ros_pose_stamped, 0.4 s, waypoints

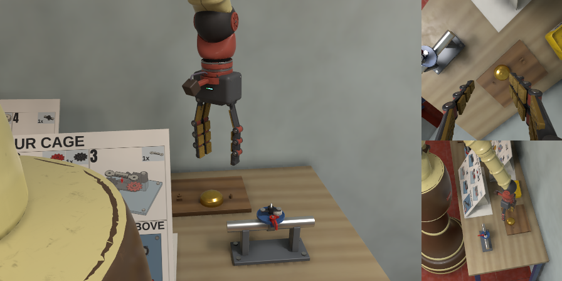R 600 -22 159, 0 -1 -100, 24 97 -1, 72. Camera -101 -314 516, 84 37 -40, 40 -92 -2
pose: {position: {x: 0.5996, y: -0.0225, z: 0.1595}, orientation: {x: -0.119, y: -0.993, z: 0.004, w: 0.000}}
gripper: {position: 0.0723}

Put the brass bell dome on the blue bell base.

pose: {position: {x: 0.6200, y: 0.0080, z: 0.0842}, orientation: {x: 0.056, y: -0.998, z: -0.002, w: -0.003}}
